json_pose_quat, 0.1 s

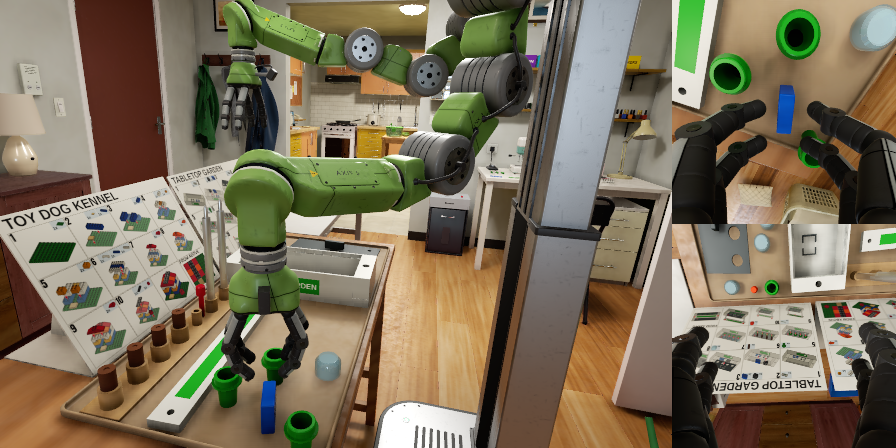R 635 -39 402, 0 0 -100, 0 100 0, 126, tips 18 -74 147, 18 74 147, -18 74 147, -18 -74 147. L 343 489 102, 0 -1 -100, -91 -40 0, 35, tips 18 27 147, 18 -24 147, -18 -24 147, -18 24 147. Base. Camera 140 927 453, 23 -93 -29, -97 -25 3
{"right": {"position": [0.635, -0.039, 0.402], "rotation": [0.001, 0.000, -1.000, 0.001], "gripper": 0.126, "thumb": [0.018, -0.074, 0.147], "index": [0.018, 0.074, 0.147], "middle": [-0.018, 0.074, 0.147], "ring": [-0.018, -0.074, 0.147]}, "left": {"position": [0.343, 0.489, 0.102], "rotation": [0.005, 0.838, -0.546, 0.003], "gripper": 0.035, "thumb": [0.018, 0.027, 0.147], "index": [0.018, -0.024, 0.147], "middle": [-0.018, -0.024, 0.147], "ring": [-0.018, 0.024, 0.147]}, "base": [0.000, 0.000, 0.000]}

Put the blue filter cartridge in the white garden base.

{"left": {"position": [0.335, 0.495, 0.088], "rotation": [0.001, 0.821, -0.571, -0.001], "gripper": 0.018, "thumb": [0.018, 0.023, 0.147], "index": [0.018, -0.023, 0.147], "middle": [-0.018, -0.023, 0.147], "ring": [-0.018, 0.023, 0.147]}}
